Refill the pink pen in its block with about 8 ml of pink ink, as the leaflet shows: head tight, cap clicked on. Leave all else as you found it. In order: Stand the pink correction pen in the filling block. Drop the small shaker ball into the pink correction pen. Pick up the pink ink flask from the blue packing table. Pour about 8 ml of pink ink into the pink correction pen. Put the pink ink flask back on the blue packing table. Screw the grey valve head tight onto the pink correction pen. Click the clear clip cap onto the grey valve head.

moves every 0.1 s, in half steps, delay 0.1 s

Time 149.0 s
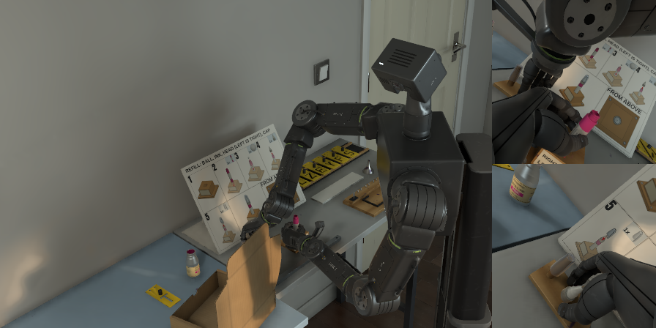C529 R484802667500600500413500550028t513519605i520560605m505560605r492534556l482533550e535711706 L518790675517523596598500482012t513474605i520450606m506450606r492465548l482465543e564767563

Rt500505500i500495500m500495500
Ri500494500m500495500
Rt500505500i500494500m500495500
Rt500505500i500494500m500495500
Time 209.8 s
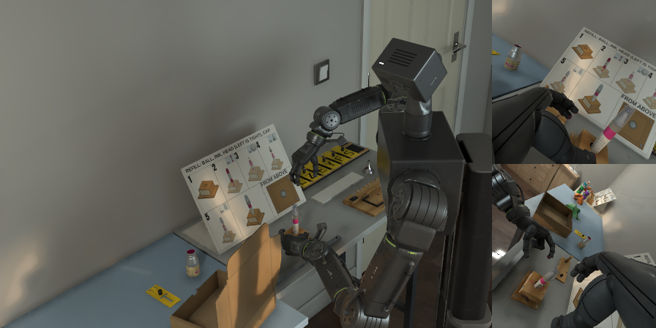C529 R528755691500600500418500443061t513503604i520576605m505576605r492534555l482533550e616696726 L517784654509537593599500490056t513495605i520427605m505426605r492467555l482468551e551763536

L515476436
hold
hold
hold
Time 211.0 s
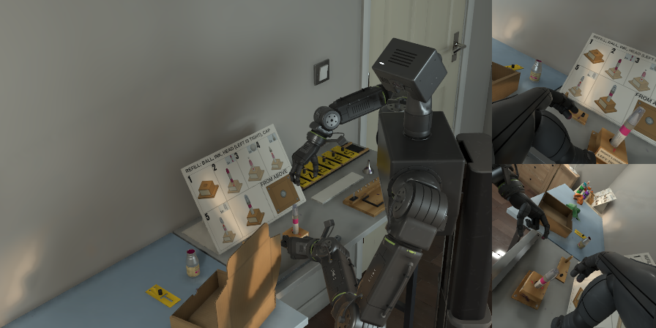C529 R528755691500600500418500443061t513503604i520576605m505576605r492534555l482533550e616696726 L519781644505547588600500494056t513495605i520427605m505426605r492467555l482468551e549760529

hold
hold
hold
hold
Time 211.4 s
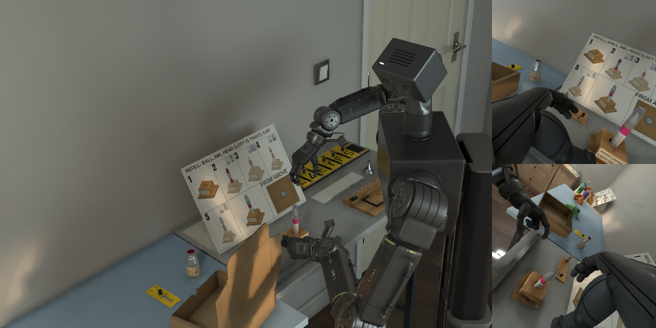C529 R528755691500600500418500443061t513503604i520576605m505576605r492534555l482533550e616696726 L519781644505547588600500494056t513495605i520427605m505426605r492467555l482468551e549760529

hold
hold
hold
hold
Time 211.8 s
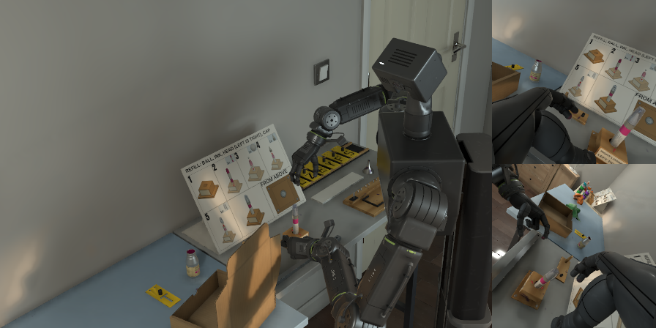C529 R528755691500600500418500443061t513503604i520576605m505576605r492534555l482533550e616696726 L519781644505547588600500494056t513495605i520427605m505426605r492467555l482468551e549760529

done
